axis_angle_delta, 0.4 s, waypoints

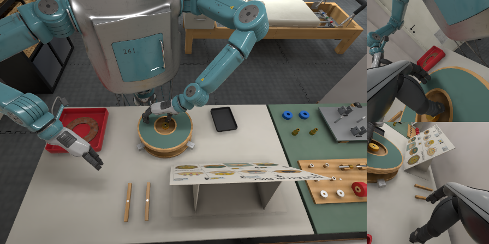R 440 -286 143, 0 0 -100, 83 56 0, 84, tips 15 -3 124, 21 93 128, 4 98 125. L 352 -20 93, -8 -21 -97, 32 92 -23, 64, tips 19 -7 124, 24 -86 125, 6 -86 125. Base. Camera 789 -115 736, -50 25 -83, 40 92 3

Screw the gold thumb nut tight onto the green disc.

right position: 0.0 0.0 0.0; gripper: 8.4; thumb: 0.0 0.0 0.0; index: 0.0 0.5 -0.2; middle: 0.0 0.0 0.0
left position: 1.7 0.4 0.0; rotation: 0.37 -0.61 -0.70 0.1; gripper: 6.6; thumb: -0.5 0.1 0.0; index: 0.0 0.0 0.0; middle: 0.0 0.0 0.0
base: 0.0 0.0 0.0
